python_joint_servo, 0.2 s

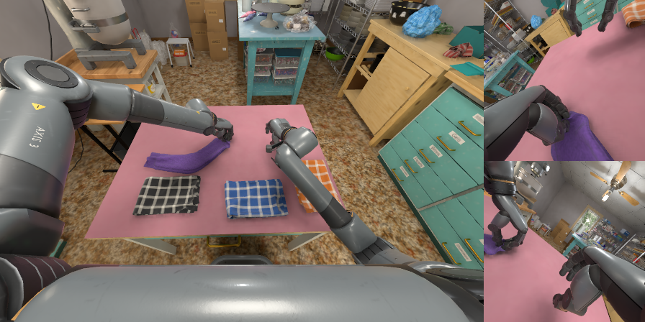R joints 11 26 -29 114 0 -57 36, 602 -123 203, 35 10 -93, 92 15 36, 36, tips 17 21 123, 26 72 125, 6 73 125, -15 73 121. L joints 93 43 -119 86 95 -16 16, 649 79 131, -5 5 -100, -69 72 7, 0, tips 17 -46 119, 25 -59 123, 6 -60 122, -14 -60 121. Torso joints 634. Base. Head 0 54. Camera 122 0 695, 58 0 -81, 0 -100 0
right.servo_j([0.185, 0.452, -0.509, 1.993, -0.006, -0.996, 0.631])
right.gripper.move(0.036)
right.move_thumb(0.017, 0.021, 0.123)
right.move_index(0.026, 0.072, 0.125)
right.move_middle(0.006, 0.073, 0.125)
right.move_ring(-0.015, 0.073, 0.121)
left.servo_j([1.617, 0.746, -2.072, 1.501, 1.661, -0.279, 0.275])
left.gripper.move(0.000)
left.move_thumb(0.017, -0.046, 0.119)
left.move_index(0.025, -0.059, 0.123)
left.move_middle(0.006, -0.060, 0.122)
left.move_ring(-0.014, -0.060, 0.121)
torso.move(0.634)
base.move(0.000, 0.000, 0.000)
head.move(-0.001, 0.949)

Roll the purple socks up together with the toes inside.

right.servo_j([0.186, 0.452, -0.509, 1.991, -0.006, -0.997, 0.631])
right.move_index(0.026, 0.073, 0.124)
left.servo_j([1.616, 0.747, -2.078, 1.505, 1.655, -0.275, 0.281])
left.move_thumb(0.020, -0.064, 0.110)
left.move_index(0.024, -0.045, 0.118)
left.move_middle(0.006, -0.055, 0.121)
left.move_ring(-0.014, -0.057, 0.121)
head.move(-0.001, 0.946)
